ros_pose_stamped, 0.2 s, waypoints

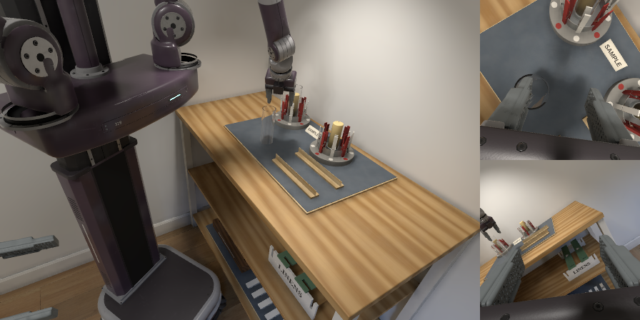R 258 -346 1019, 60 79 -7, 72 -58 -38, 94. L 258 479 1008, -11 44 -89, 97 26 0, 67. Base. Camera 625 -408 1408, -42 70 -57, 85 52 2
right_pose: {position: {x: 0.2582, y: -0.3458, z: 1.0191}, orientation: {x: -0.706, y: -0.192, z: -0.541, w: 0.415}}
right_gripper: {position: 0.0940}
left_pose: {position: {x: 0.2583, y: 0.4793, z: 1.0083}, orientation: {x: -0.591, y: -0.773, z: -0.142, w: 0.183}}
left_gripper: {position: 0.0668}
base: {forward: 0.0000, left: 0.0000, turn_left: 0.000}

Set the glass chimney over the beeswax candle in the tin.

right_pose: {position: {x: 0.2579, y: -0.3459, z: 1.0191}, orientation: {x: -0.706, y: -0.192, z: -0.541, w: 0.415}}
left_pose: {position: {x: 0.2270, y: 0.4728, z: 1.0079}, orientation: {x: -0.569, y: -0.788, z: -0.137, w: 0.191}}
